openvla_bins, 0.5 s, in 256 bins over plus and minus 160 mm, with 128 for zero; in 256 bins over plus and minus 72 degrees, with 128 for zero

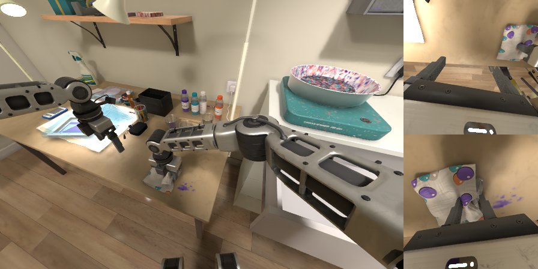R -133 173 569, 1 73 69, 96 19 -22, 39. L -345 31 507, 0 72 69, 87 35 -36, 110. Base. Camera 1276, 0 -72 -69

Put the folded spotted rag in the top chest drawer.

142 130 124 128 128 129 154 128 128 128 128 128 128 255 128 128 128
